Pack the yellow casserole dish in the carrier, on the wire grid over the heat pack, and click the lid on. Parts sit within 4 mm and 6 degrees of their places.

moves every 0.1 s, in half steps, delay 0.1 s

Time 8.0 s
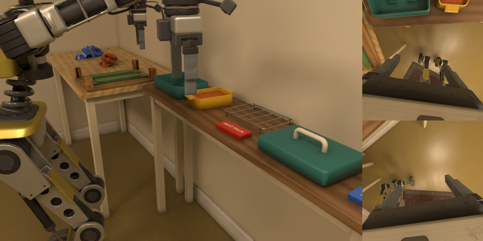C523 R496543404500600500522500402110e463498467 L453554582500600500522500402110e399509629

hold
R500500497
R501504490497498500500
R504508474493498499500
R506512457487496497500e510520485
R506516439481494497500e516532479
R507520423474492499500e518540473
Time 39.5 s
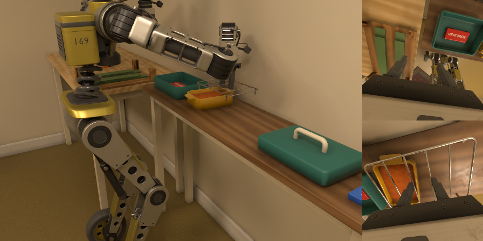C523 R539593564500600500550500414048e525553497 L453554657500600500546500411076e385519672

R436492587e502482579
R436494587e496484582
R437492586e487492584
R434492586e478496588
R436492587
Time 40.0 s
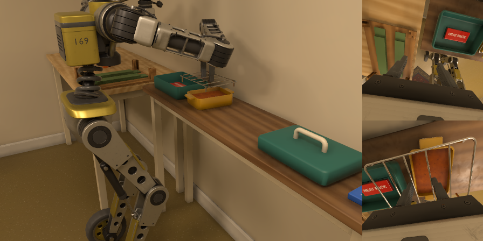C523 R520591589500600499550500414048e524549519 L453554657500600500546500411076e385519672

R436494587
R436492587
R434492586
R436492585
R440494580
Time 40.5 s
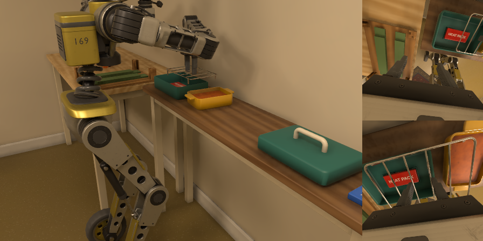C523 R505590611499600499550500414048e514547543 L453554657500600500546500411076e385519672

R452502567
R469518544
R483524522
R495518509
R499510501
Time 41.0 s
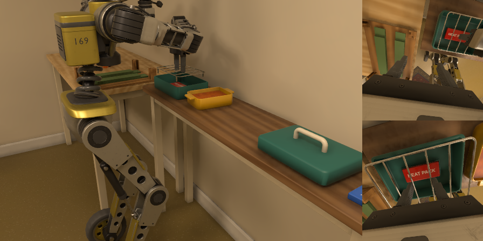C523 R492592628500600499550500414048e502545557 L453554657500600500546500411076e385519672

hold
hold
hold
R501516501501502499500
R504536501
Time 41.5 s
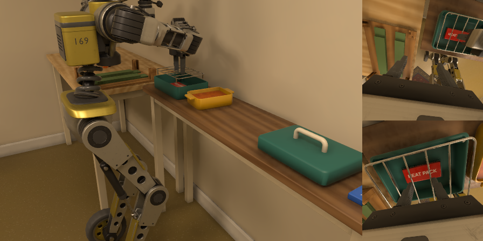C523 R492593628500600500550500414048e502546557 L453554657500600500546500411076e385519672

R503554500500502500500e496518496
R501558501
R500550500
R499538499
R500522500
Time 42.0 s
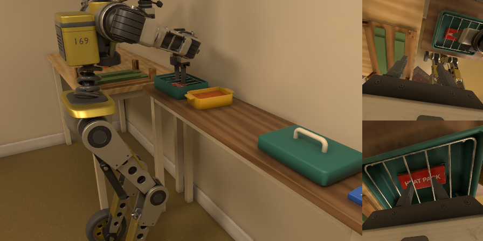C523 R492606628500600500549500413048e500551557 L453554657500600500546500411076e385519672

R500510500
R500504500
hold
R500500500
hold
R500500500500500500529
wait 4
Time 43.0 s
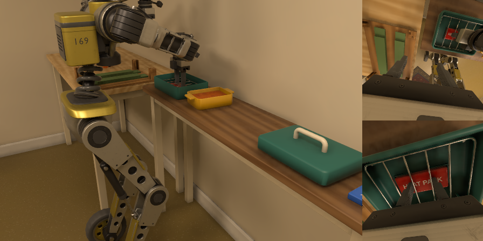C523 R492609628500600500549500413048e499552556 L453554657500600500546500411076e385519672

hold
hold
hold
R500496500 L503500497
R500478500 L516506488
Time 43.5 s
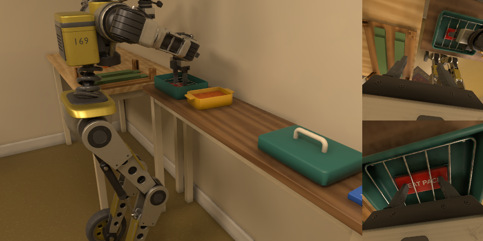C523 R492609628500600500549500413077e499552556 L453554657500600500546500411076e385519672

R501460493 L535514475501502499500
R506450466503502497500 L557522460503502497500
R510452434504504496500 L573528447501502496500
R514464408504506493500e567508421 L580530440501502496500
R515476396504506493500e564508413 L581532441501502496500
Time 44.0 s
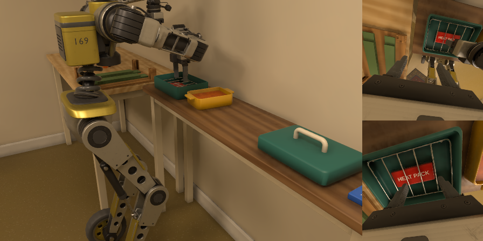C523 R493599619503600503548501412077e507551550 L466559647502600501545500411076e397516674

R516482391502506491500 L583532440502502494500
R516484389501508493500e551498406 L583532440502502494500e597490487
R516484389502508494500e550482405 L583530440502502494500e598492480
R516484389502506491500e542478404 L583530440502502494500e596498473
R516484391502506491500e535468406 L583532440501502496500e594504469
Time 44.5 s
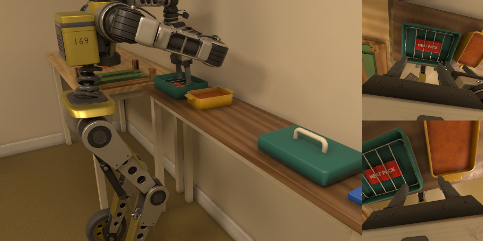C523 R497594593510599506542501409077e522551525 L486567632505600503544500410076e423513672

R514488400501506493500e527468409 L581532441501502496500e591506461
R510504423501504496500 L584530441502502494500
R506520451500502497500 L583532440502502494500
R504522477499502499500 L581532441501502493500
R501516493 L583532443501502493500
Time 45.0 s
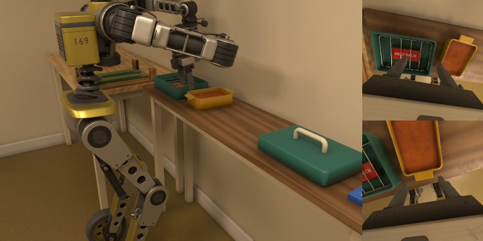C523 R500594570517598508539501408077e527547504 L509577614509599505542501409076e448515660

L583530443502504494500
R500502500 L584530441
L584530441501502496500
L583530443502502494500
L579532444502502494500
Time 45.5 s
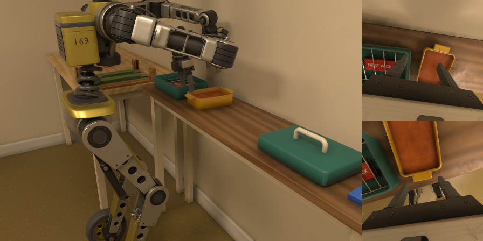C523 R500596570517598507538500408077e527548503 L531585598513599506540500408076e467521642

L572532449502502494500
L552534466
L527534484
L511526496500500497500
L504514501
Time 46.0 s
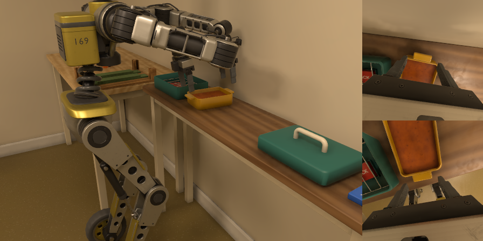C523 R500595570517598507538500408077e527548503 L545594588515599507539501408076e476528623

L501504501
hold
hold
R506524502 L507522504
R510546504 L510544506500502500500
R509554502 L507556504
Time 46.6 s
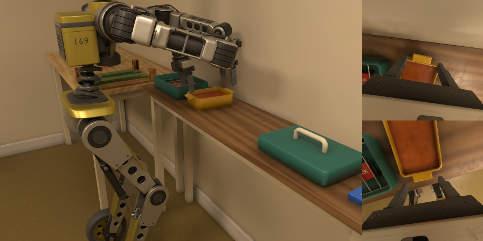C523 R501597570517598507538500408077e526548503 L545597589516598507539500408076e476530622

R501548501 L503550503
R500534500 L500534500
R500518500 L500518500
R500506500
L500502500
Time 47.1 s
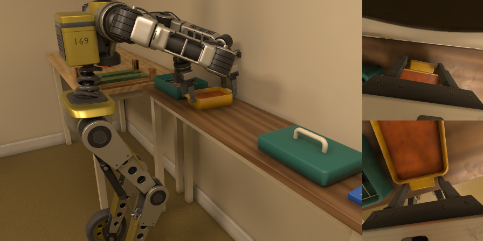C523 R502608570517598507538500408077e525553502 L546607589516598507538500407076e476536619

hold
hold
R500500500500500500460 L500500500500500500460
R500500500500500500460 L500500500500500500460
R500500500500500500460 L500500500500500500460
R500500500500500500490 L500500500500500500490
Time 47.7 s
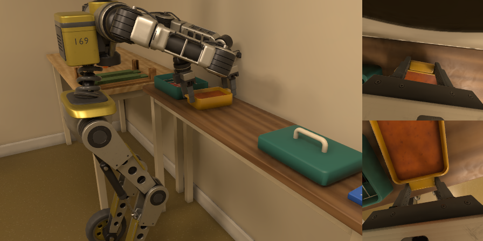C523 R502608570517598507538500408060e525553502 L547608589516598507538500407059e476536619

R500488500500500500490 L500488500500500500490
R500468500500500500490 L500468500500500500490
R500442500500498500500 L498440506501496499500
R499416501500492500500e515454510 L492416512501492499500
R496418504500484500500 L482416529500484500500
R492438509500472500500 L469436550500472500500
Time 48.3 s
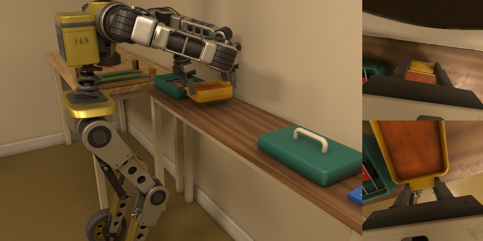C523 R501597570516598507541500409060e527548503 L546597590516598507541500409059e476530623

R492464512501464499500 L460464563500464500500
R492480515501462499500 L454482566499462501500
R495490514501462499500 L451492564499462501500
R497494516501462499500 L450494563497462500500
R498494517503462500500 L448494561497462500500
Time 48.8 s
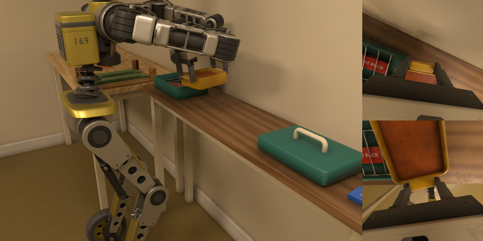C523 R500588573513598511565500424060e528543505 L537588605514598512565500424059e469523639

R498494520503462500500 L447494560499464501500
R501494523503462500500 L445494559497464500500
R503494524503462500500 L444494554499464499500
R503492524503462500500 L442494553499464499500
R503492527501462501500 L442494550497464500500e452486543
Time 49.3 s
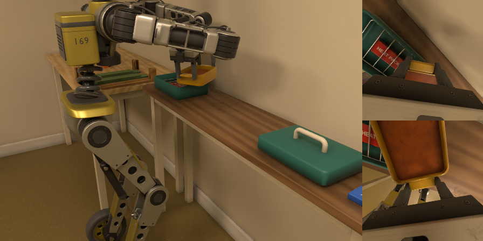C523 R500587578509598515588500452060e528541507 L523587621509598516588500452059e458521653

R505492531501462501500 L441494549497464500500e453486538
R506494532501462501500 L440492546499464499500e451496537
R506494532503462500500 L439492542499464499500e446500537
R506494535503462500500 L439494539499466499500e448494531
R507494538501462501500 L440494538499466499500e448498529
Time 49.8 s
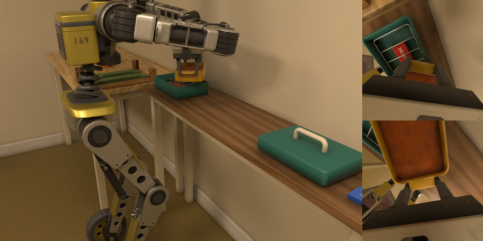C523 R501586587502598517600500490060e528539511 L506586635502598518600500490059e445519663

R507492541501462501500 L440494535499466499500e448498526
R505492542501462501500 L441494533499466499500
R506492545501462501500 L441492530499466499500
R506494548501462501500 L441494528499466499500
R504494546501464501500 L443494525500466500500
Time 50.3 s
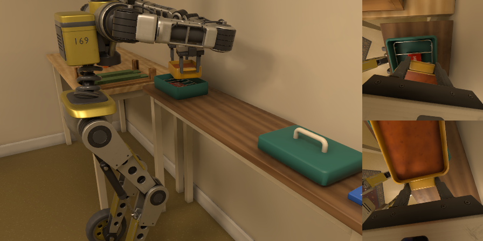C523 R503585597496599517597500523060e527538520 L491585644496598517597500522059e430519670

R502502540501470501500 L454502518501472499500
R502516528501480501500 L468516512501482499500
R502524515501490501500 L482524505500492500500
R503518505501496501500 L493518502
R503506500 L497508500
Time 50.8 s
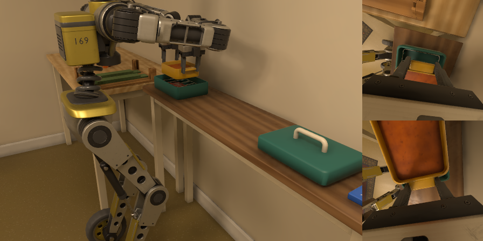C523 R503588607491598515587500549060e524539528 L480588650491598515587500548059e421520673

R501500499
hold
hold
hold
R503514497 L501516499
R503532497e500512494 L503534497
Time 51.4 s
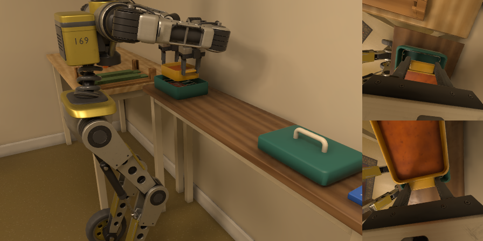C523 R503590608491598516587500549060e524540528 L479589650491598515587500549059e421521673

R503540497e498516496 L501542499
R501534499e498514496 L500536497
R501522499 L499524499
R501510499 L500512500
hold
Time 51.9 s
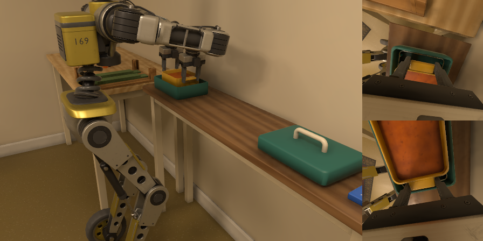C523 R504599607491598516587500549060e523543528 L479598650491598515587500549059e422525673

hold
hold
R501498499501500501516 L499500499501500499516
hold
hold
L501500501500502500500
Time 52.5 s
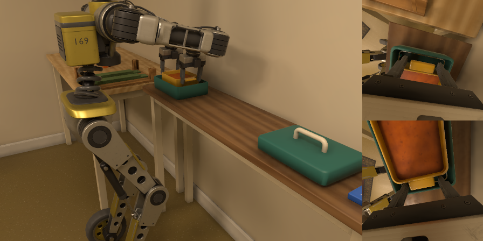C523 R504599607491598516587500549076e523544528 L479599650491598515587500550074e422525673

R499490499 L501490501
R499472499 L500474500
R506458490 L496456502
R515452471497500500500 L486444506499500499500
R528460447 L466448518496500499500e447478509
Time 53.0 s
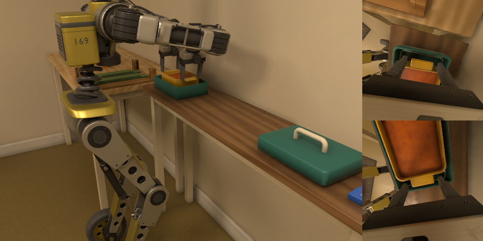C523 R504595607491598516587500549076e524541527 L479595650492598515587500549075e421523673

R541478424497500497500 L440466532493500496500e414486509
R550492408497500497500 L420480542490500494500
R551496403496500499500 L415486545487500494500
R551496403496500499500 L418488545488500495500
R552496405 L422490543491500495500
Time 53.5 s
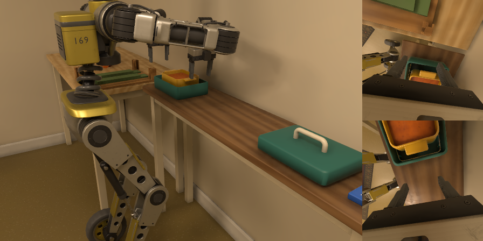C523 R515588586492599514587500549076e529538507 L463585658496600508587499549075e397521675

R552498405496500499500 L433492537493500496500
R551496403 L449494527494500498500
R551496403496502499500e485480412 L468496517496500499500
R554496403496502499500 L484498509
R552496405496500499500 L493500505
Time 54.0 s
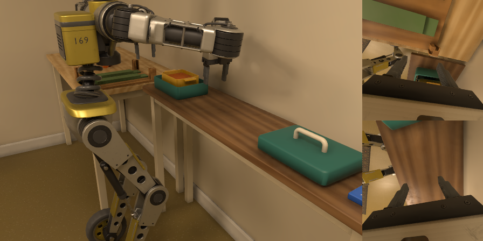C523 R529587560494599511587500549076e527535482 L448583667500600501587499548075e375525669

R552496405496500499500
R551496403497500497500
R551496403497500497500 L500500500
R552496405496500499500
R552496405496500499500
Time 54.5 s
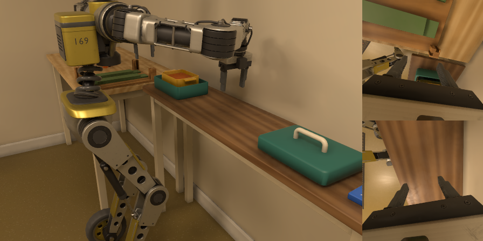C523 R542586534495599509587500549076e518532462 L447583667500600501587499549075e374525669

R552496405
R551496403497500497500
R551496403497502497500
R552496405496502499500
R552496405496500499500
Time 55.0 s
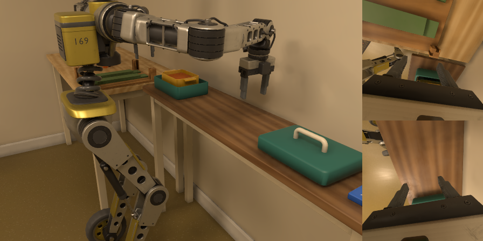C523 R555585511496600506587500549076e510530451 L447583667500600501587499549075e374525669

R552496405497500497500
R551496403497500497500e489490488
R551496403494500498500e494492495
R552494405e503494503
R552496405497500497500
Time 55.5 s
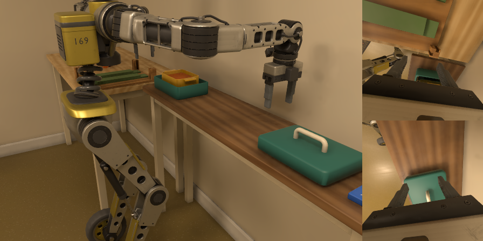C523 R570584483498600503588500548076e507528448 L447583667500600501587499549075e375525669

R551496406497500497500
R550498411494500498500
R540506428
R527520454
R516526476
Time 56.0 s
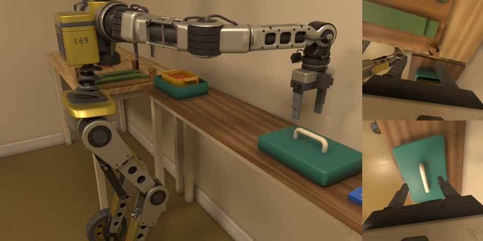C523 R582584459499600501588501548076e511528452 L447583667500600501587499549075e375525669

R508520491
R501510499
hold
hold
hold
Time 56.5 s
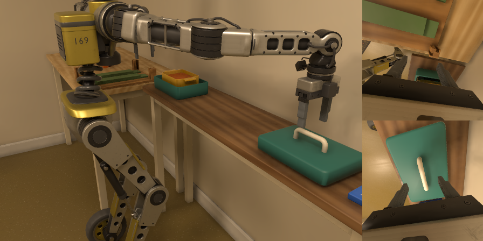C523 R584588456499600500588501548076e513530454 L447583667500600501587499549075e375525669

R501516501
R503536503500500497500
R503552503
R501556501
R499548501
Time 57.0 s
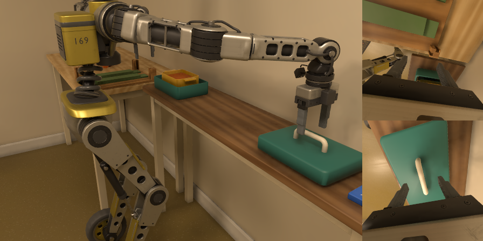C523 R585593456500600500588500548076e513532455 L447583667500600501587499549075e375525669

R500534500
R501520499
R500510500
hold
R500500500
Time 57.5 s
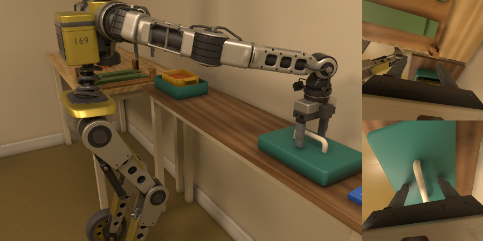C523 R585603456500600500588500548076e513535456 L447583667500600501587499549075e375525669

hold
hold
R500500500500500500460
R500500500500500500460
R500500500500500500460
R500500500500500500464
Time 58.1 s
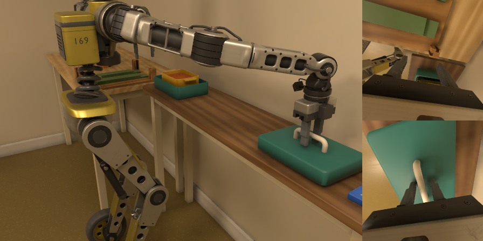C523 R585603456501600500588500548023e513535456 L447583667500600501587499549075e375525669

hold
hold
R500490500
R500470500
R496444510
R486424525 L497500500499500499500
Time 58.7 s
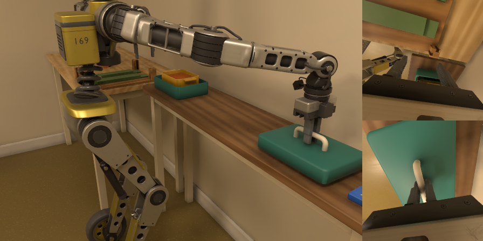C523 R585602456500600500588500548014e513534455 L447583667500600501587500549075e375525669

R475430550
R459454573e477480472
R450476592e480484477
R446486597
R448490598
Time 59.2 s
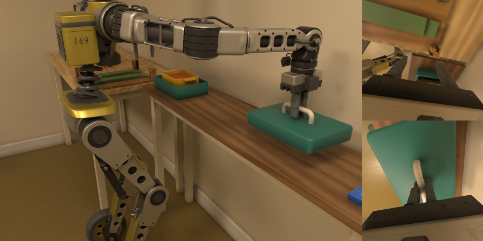C523 R577587471501600500588499548014e508528449 L446583667500600500587499549075e374525669

R448492598
R448492598
R448492598
R446492600
R448492598
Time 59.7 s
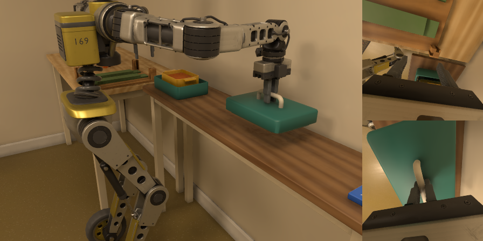C523 R564585494501600500588499548014e508529449 L447583667501600500587499549075e374525669

R448490598e530502535
R448490598e532500539
R448490598e535504547
R446492597500498500500e537504554
R449490597
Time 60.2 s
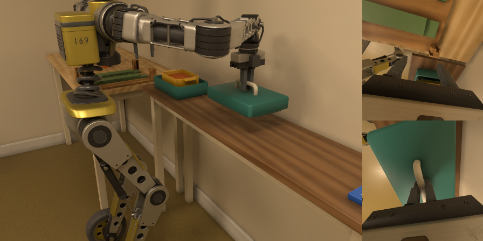C523 R549583523501600500588500548014e516530459 L446583667501600500587499549075e374525669

R449490597
R448492595
R446490597
R448490598
R449490597e523500592
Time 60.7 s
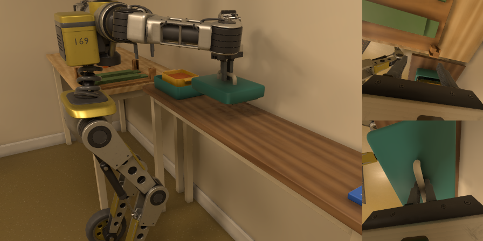C523 R535581549501600499587500548014e526532478 L447583667501600500587499549075e374525669

R449490597e517498595
R449490597e511492596 L500500500
R446492597
R448490595
R448490595
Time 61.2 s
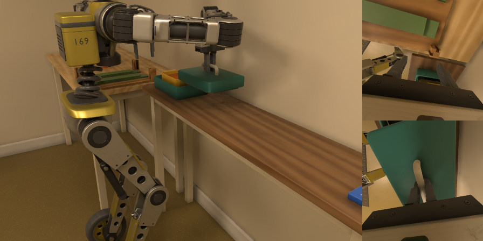C523 R521579575501600499587500548014e530531504 L447583667501600500587499549075e374525669

R449490597
R446490597503498500500
R446490597
R449490597
R449490597e450486592
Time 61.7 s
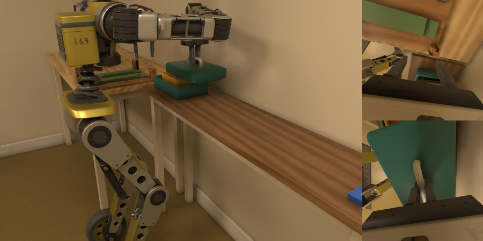C523 R507577601501600500587500549014e524530531 L447583667501600500587499549075e374525669

R449490594e442482593
R450492592e436482585
R459502576
R475516550
R489522525
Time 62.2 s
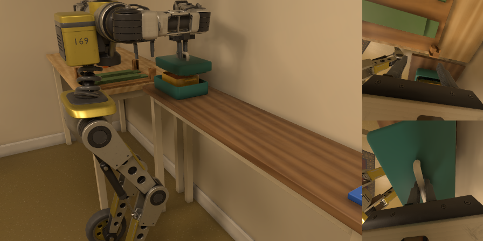C523 R495575623500600500587500549014e509527555 L446583667500600500587499549075e374525669

R498518509
R500508503
R500502500
hold
hold
